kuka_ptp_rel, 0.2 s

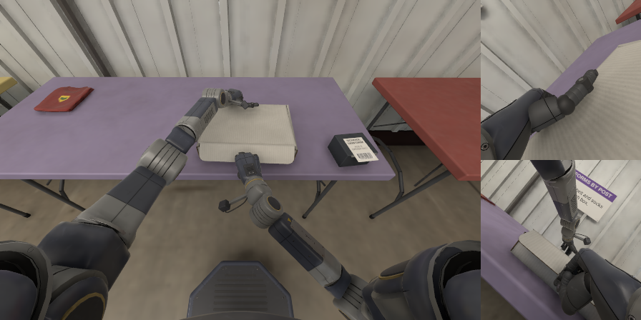R joints 71 12 -116 110 -43 -41 53, 487 7 50, 65 18 -74, 72 19 67, 0, tips 21 44 80, 18 41 122, 6 43 74, -10 40 66, -22 39 60. L joints -7 73 -37 17 44 -29 -10, 807 12 58, 32 -12 -94, -87 35 -34, 5, tips 113 -47 53, 21 -69 126, 5 -64 125, -10 -40 60, -21 -40 54. Torso joints 451. Base. Camera 109 0 560, 61 0 -79, 0 -100 0

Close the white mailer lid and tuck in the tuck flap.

R: PTP_REL {A1 -1.29, A2 -1.34, A3 2.66, A4 -0.37, A5 1.15, A6 0.85, A7 -2.31}
R: SET_index({index_x -0.4, index_y 1.8, index_z 0.3})
L: GRIP(0.0)
L: SET_index({index_x -0.3, index_y 2.6, index_z -0.9})
L: SET_middle({middle_x -1.0, middle_y 2.5, middle_z -0.7})
